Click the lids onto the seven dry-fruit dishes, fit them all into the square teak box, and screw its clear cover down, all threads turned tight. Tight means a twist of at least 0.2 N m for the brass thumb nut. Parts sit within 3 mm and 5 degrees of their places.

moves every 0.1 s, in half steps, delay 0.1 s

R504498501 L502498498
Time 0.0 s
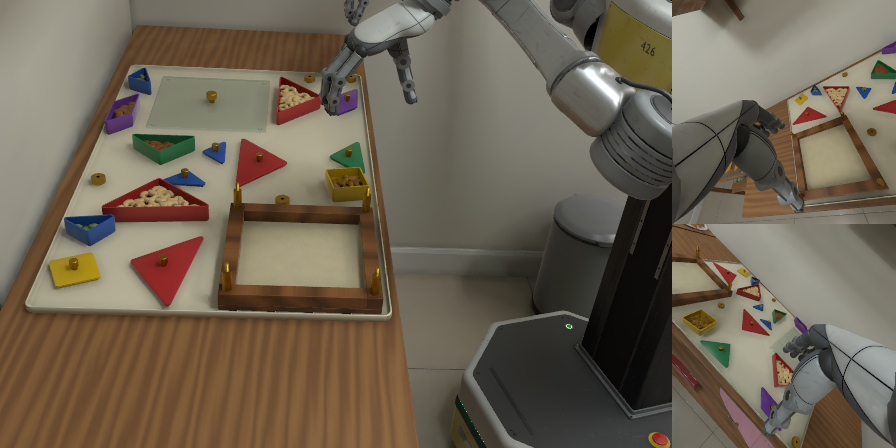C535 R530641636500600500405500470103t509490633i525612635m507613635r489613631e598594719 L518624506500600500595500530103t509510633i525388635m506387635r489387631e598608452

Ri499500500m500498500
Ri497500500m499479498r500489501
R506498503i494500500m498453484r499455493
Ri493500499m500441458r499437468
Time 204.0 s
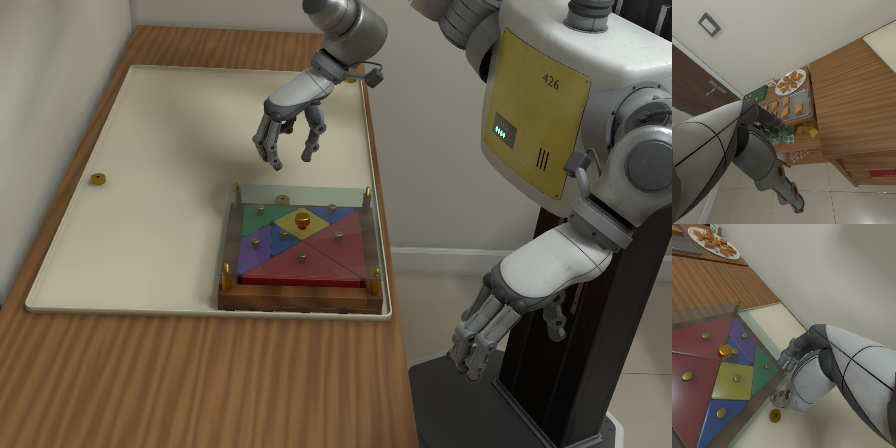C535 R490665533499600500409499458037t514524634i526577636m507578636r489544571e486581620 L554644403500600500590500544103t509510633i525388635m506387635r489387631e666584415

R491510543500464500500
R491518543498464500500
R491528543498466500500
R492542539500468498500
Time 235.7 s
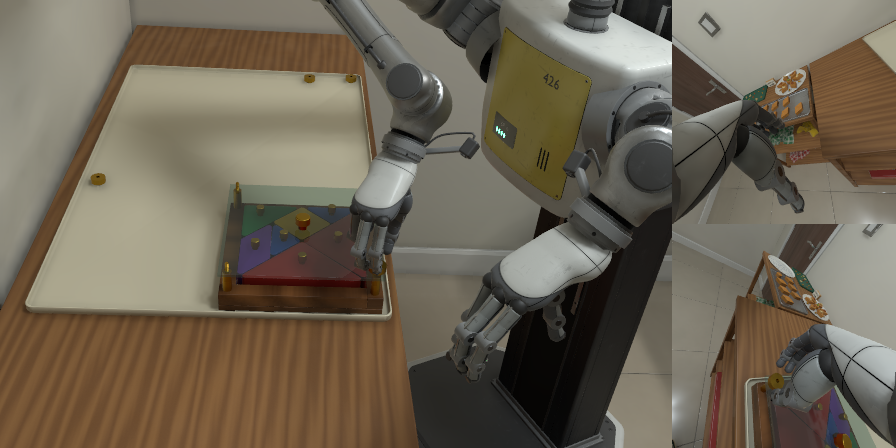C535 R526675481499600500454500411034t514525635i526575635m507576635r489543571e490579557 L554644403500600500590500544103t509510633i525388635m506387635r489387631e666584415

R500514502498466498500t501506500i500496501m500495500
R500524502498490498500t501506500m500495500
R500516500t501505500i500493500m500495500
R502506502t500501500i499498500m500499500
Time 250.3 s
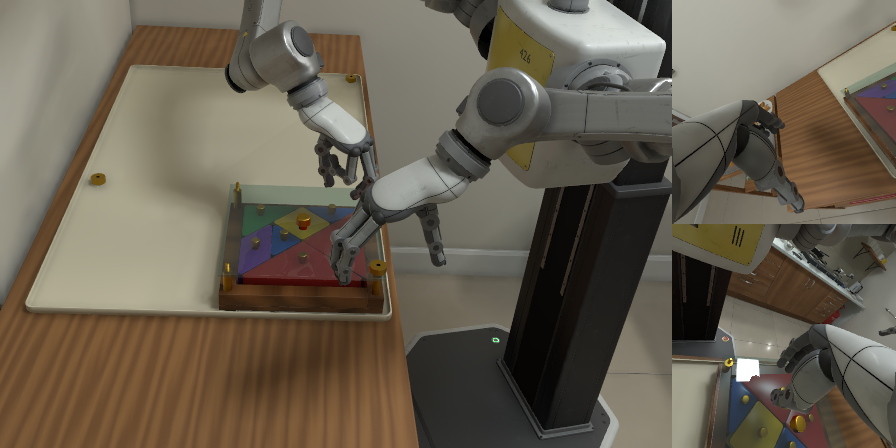C535 R512669519501600500587499451034t514525634i525576635m507576635r489543571e485597611 L524644438500600500597500524103t509510633i525388635m506387635r489387631e636584425

hold
hold
R501498520500498500500t500499500i500502500m500502500
R497498542500496500500
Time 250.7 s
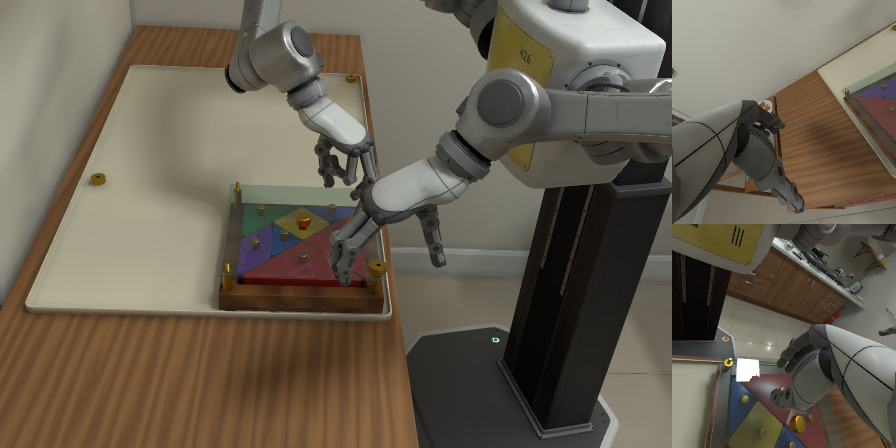C535 R512669519501600500587499451034t514525634i525576635m507576635r489543571e485597610 L524644437500600500597500524103t509510633i525388635m506387635r489387631e636584425

R493498566500496500500
R492498586500494500500
R492498600500490500500
R491498604500490500500
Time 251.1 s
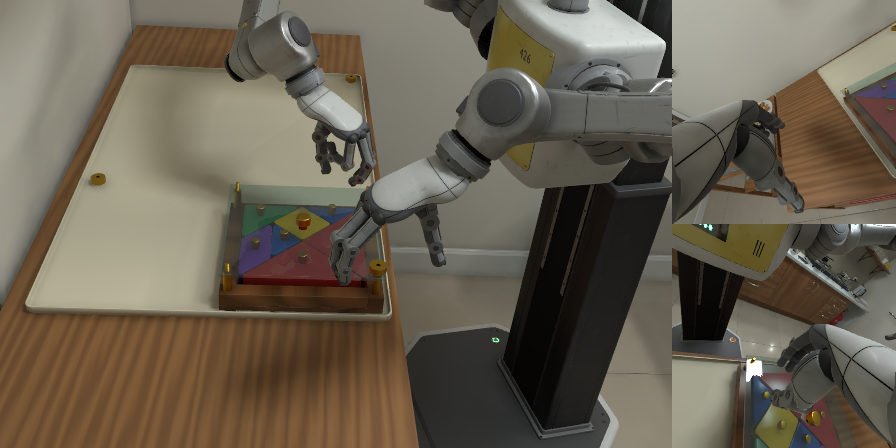C535 R511669532500600500589499454037t514524634i525577635m507578635r489543571e485596623 L524644437500600500597500524103t509510633i525388635m506387635r489387631e636584425

R491500606502490500500
R490500608502490498500
R488498608502490498500
R488498608502490500500
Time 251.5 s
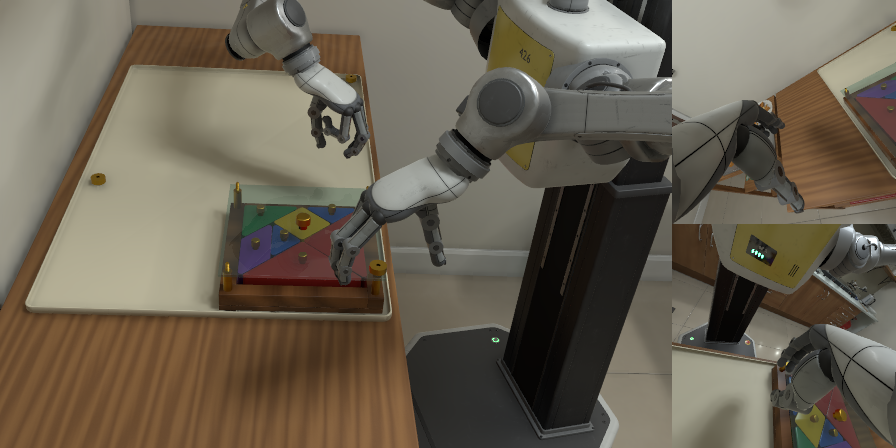C535 R508669554500600499592499460037t514524634i525577635m507578635r489543571e488596643 L524644437500600500597500524103t509510633i525388635m506387635r489387631e636584425

R490498608502490500500
R490500610502490498500e539496581
R490500608502490498500
R489498606502492500500
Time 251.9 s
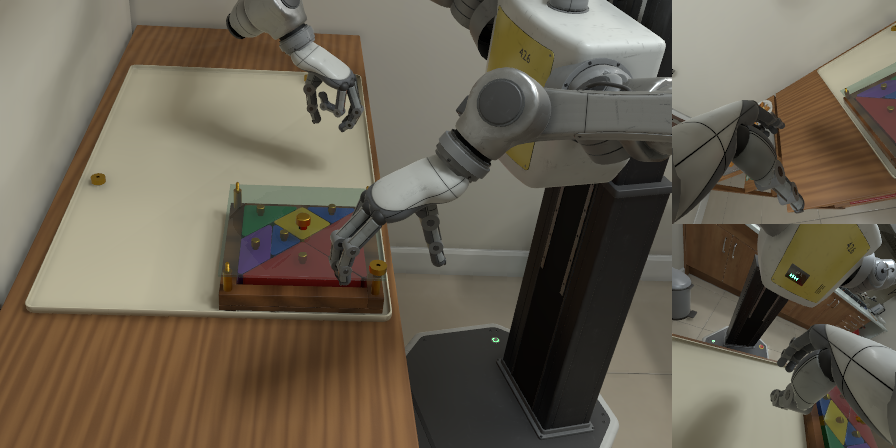C535 R506669578501600499594499467037t514524634i525577635m507578635r489543571e496596663 L524644437500600500597500524103t509510633i525388635m506387635r489387631e636584425

R488498608502490500500
R488500608502490500500
R488500608502490500500
R488498608502490500500e555498558
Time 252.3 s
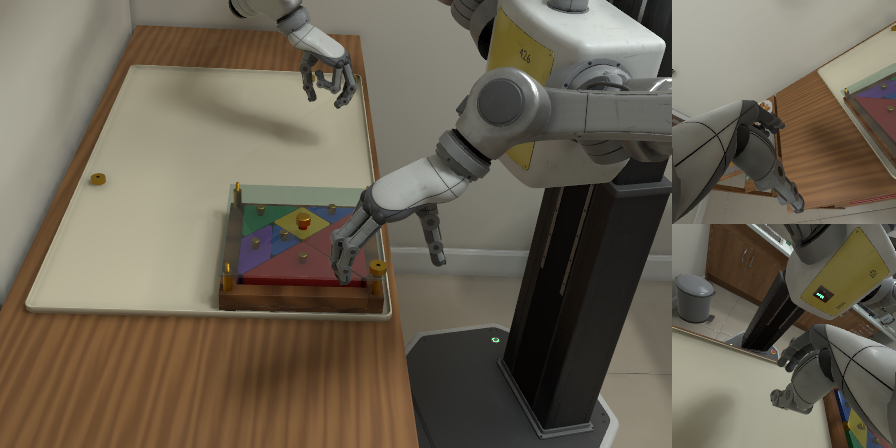C535 R503669601500600499596499474037t514524634i525577635m507578635r489543571e507597680 L524644437500600500597500524103t509510633i525388635m506387635r489387631e636584425

R490498608502490498500e555494550
R490500608502490498500
R488500608502490500500
R488500608504490501500
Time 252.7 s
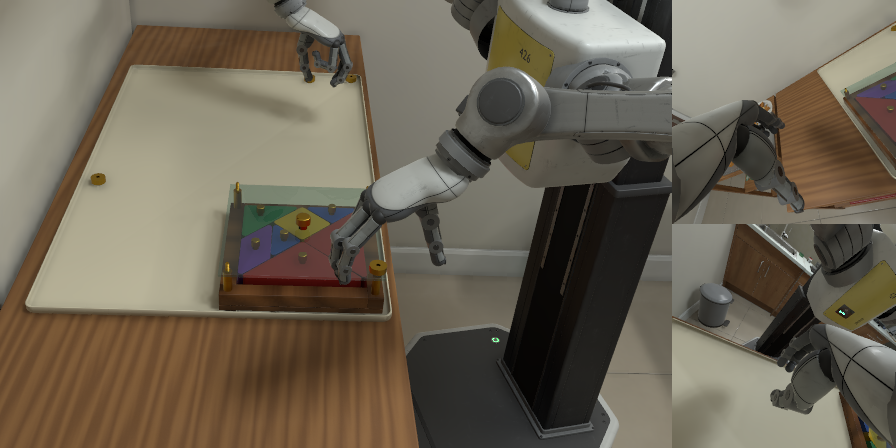C535 R501669624501600499598499481037t514524634i525577635m507578635r489543571e520597692 L524644437500600500597500524103t509510633i525388635m506387635r489387631e636584425

R488498608504492501500
R489500606502492500500
R489504602502490500500
R490508598502490500500
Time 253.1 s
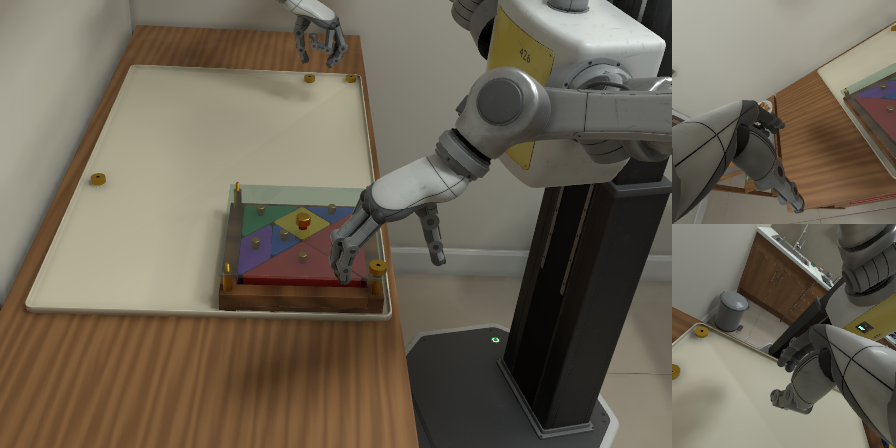C535 R498669647501600499599499487037t514524634i525577635m507578635r489543571e532597700 L524644438500600500597500524103t509510633i525388635m506387635r489387631e636584425

R491512592502492500500
R492518588504492501500
R493524580504492501500
R492530572502494500500
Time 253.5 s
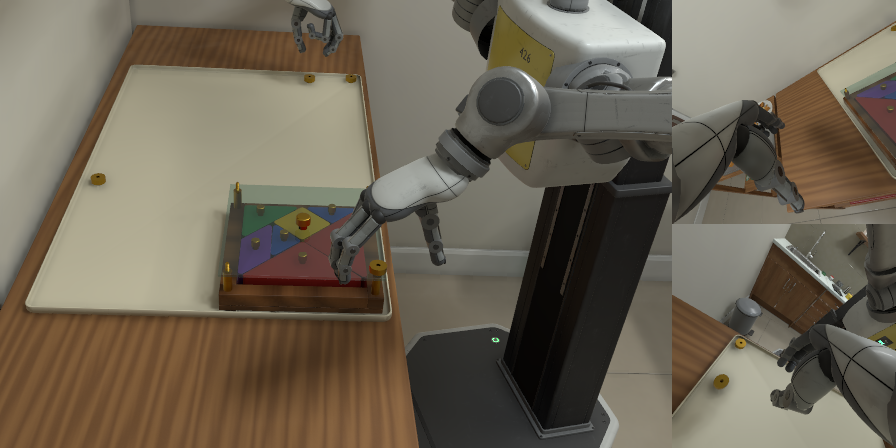C535 R496672668501600499600499494037t514524634i525577635m507578635r489543571e539598704 L524644438500600500597500524103t509510633i525388635m506387635r489387631e636584425

R494540560502494500500
R496546550e492502497
R496550536502496502500
R496550522
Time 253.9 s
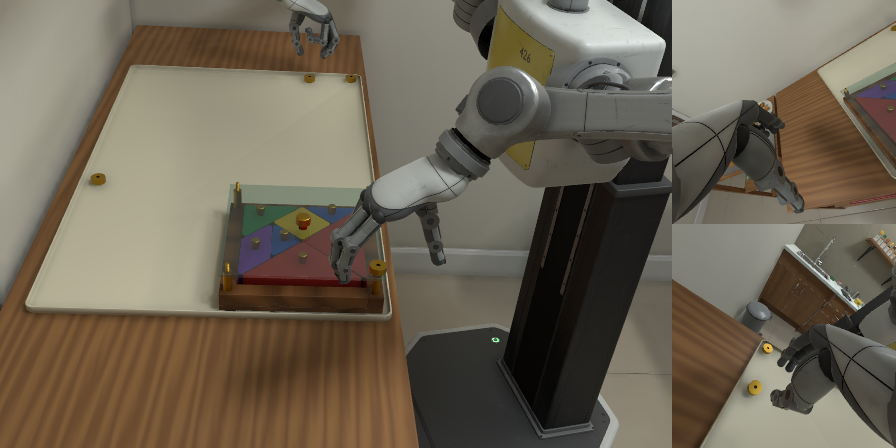C535 R495681681501600499600499498037t514524634i525577635m507578635r489543571e540599705 L524644438500600500597500524103t509510633i525388635m506387635r489387631e636584425

R500544512
R501530504
R502514500
hold
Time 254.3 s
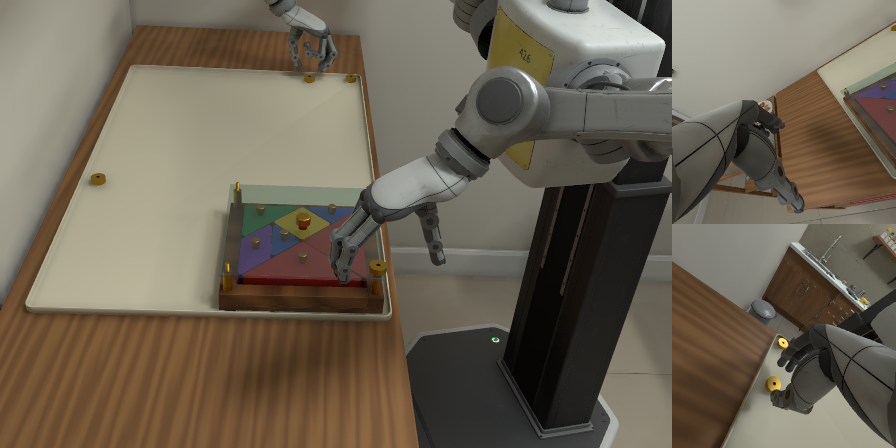C535 R494690684501600500600499499037t514524634i525577635m507578635r489543571e537601704 L524644438500600500597500524103t509510633i525388635m506387635r489387631e636584425

hold
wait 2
R502498498
R503498496
hold
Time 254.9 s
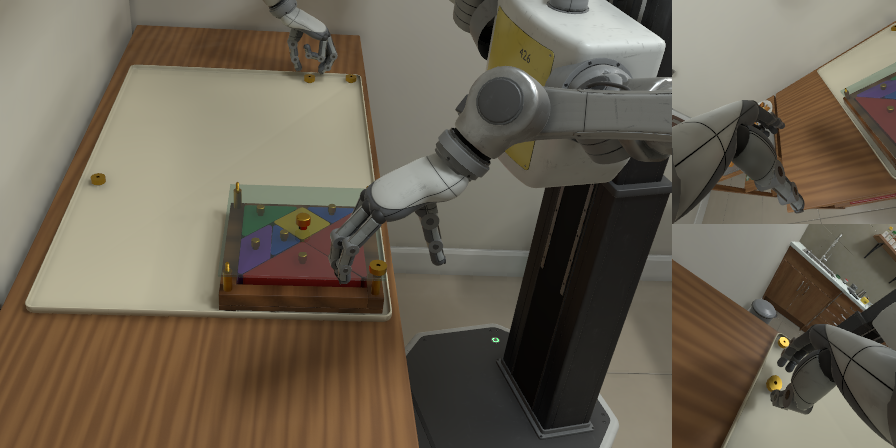C535 R494691684500600500600500499037t514524634i525577635m507578635r489543571e537601704 L524644438500600500597500524103t509510633i525388635m506387635r489387631e636584425

hold
hold
R502510498
R504522499t500501500m500499500
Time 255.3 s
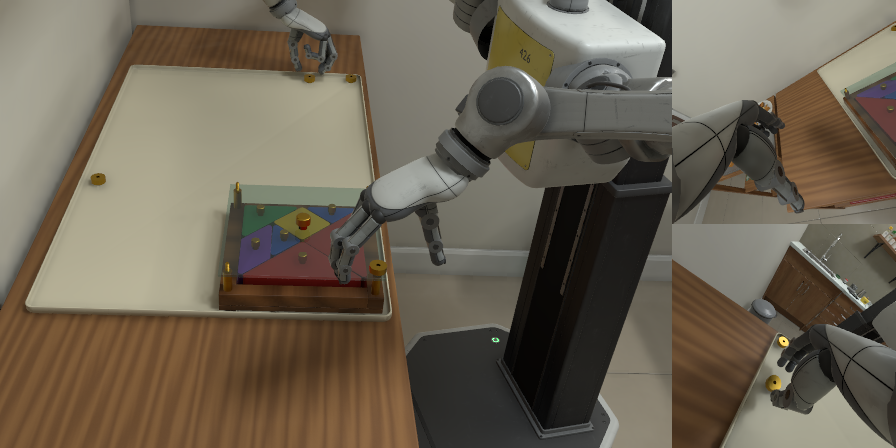C535 R494691684500600500600500499037t514524634i525577635m507578635r489543571e537601704 L524644438500600500597500524103t509510633i525388635m506387635r489387631e636584425

R504524499t501504500i500497500m500495500
R502520498500500500500t501507501i500493501m500492501
R502512498t501509501i500490501
Rt500503500i500496500m500495500
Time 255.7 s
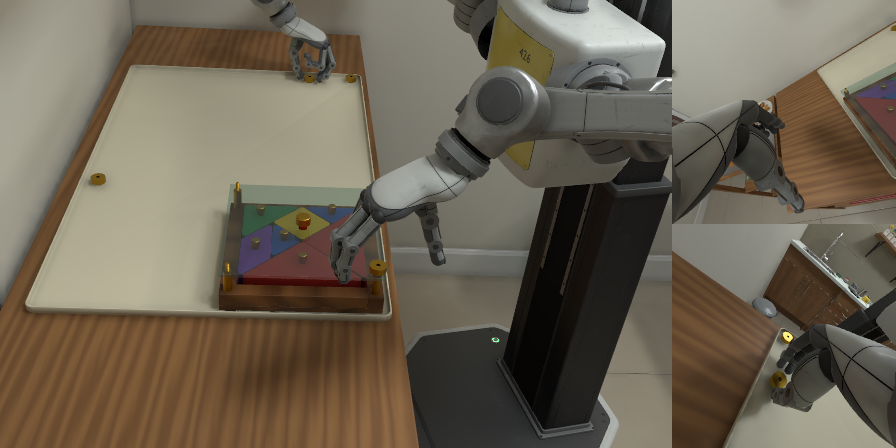C535 R495696684501600500600499499027t515529634i525573636m507572636r489543571e535603704 L524644438500600500597500524103t509510633i525388635m506387635r489387631e636584425

Rt501504500i500496500m500496500
Rt500504499i500497499m500497499
Rt501512496i499493498m500494497r500500497
Rt502520493i499489496m500491495
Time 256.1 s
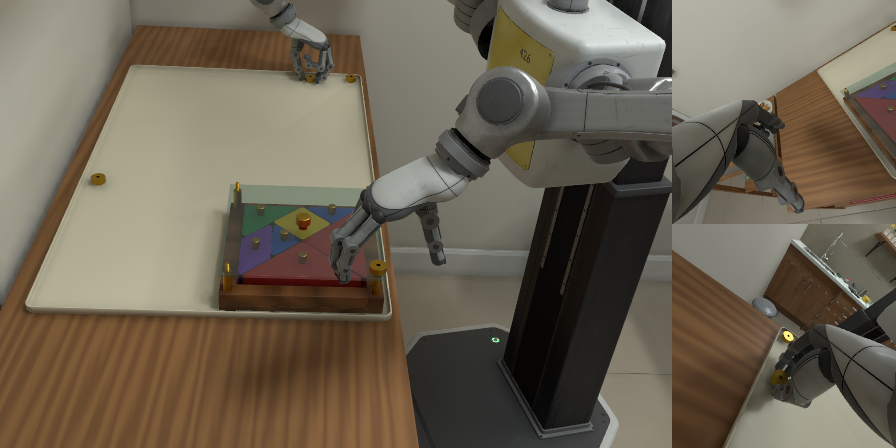C535 R495697684501600500600499499020t515532634i525569636m507568635r489543571e535603703 L524644438500600500597500524103t509510633i525388635m506387635r489387631e636584425

Rt501518494i499490497m500493497r500500497
Rt501518495i499490497r500500497
R502494500t501519494i498489497m499493498r500500497
R502488500t501519494i498488497m499492497r500500497
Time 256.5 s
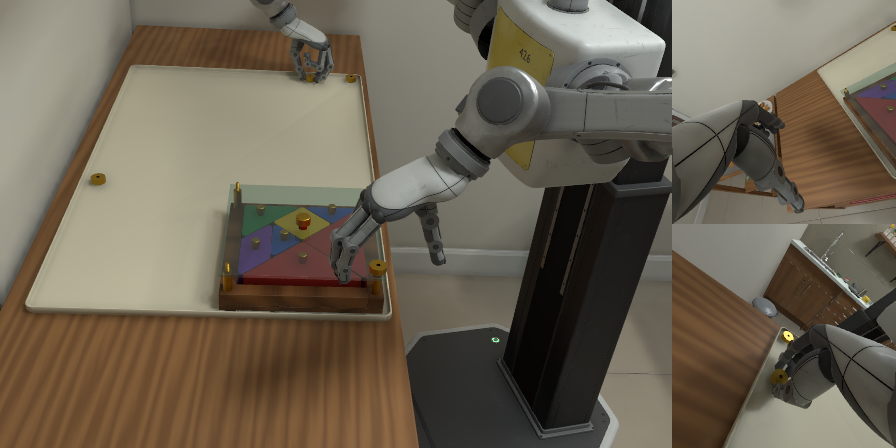C535 R495697684501600500600499499017t516534634i526569635m507567634r489543567e535603703 L524644438500600500597500524103t509510633i525388635m506387635r489387631e636584425

R502482498t501517494r500501497
R502480498t501515496i498490497m500494498r500501497
R502486500t501513496i498491497m500495498r500501497
Rt500511497i499492498m500496499r500501497
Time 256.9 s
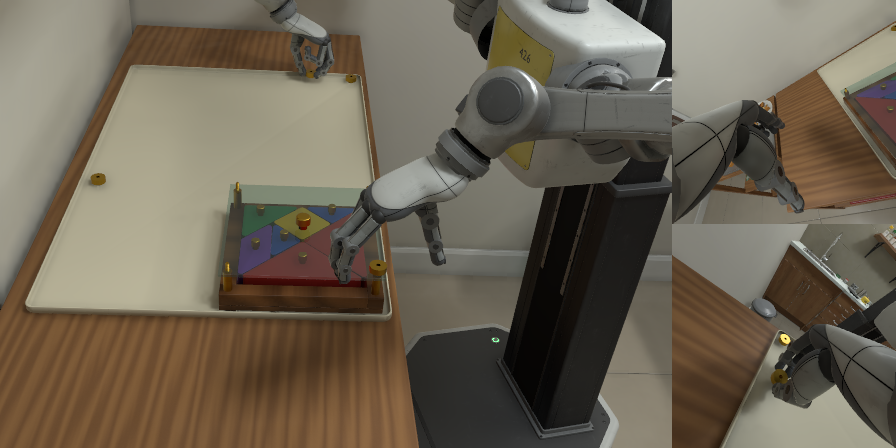C535 R495693683501600500600499499017t516534634i526568636m506566635r489544563e536602704 L524644438500600500597500524103t509510633i525388635m506387635r489387631e636584425

Rt500510497i499493498m500497499
Rt500510497r500501498
R502494500t500508498i499494498m500498499r500502499
R502480498t500507498
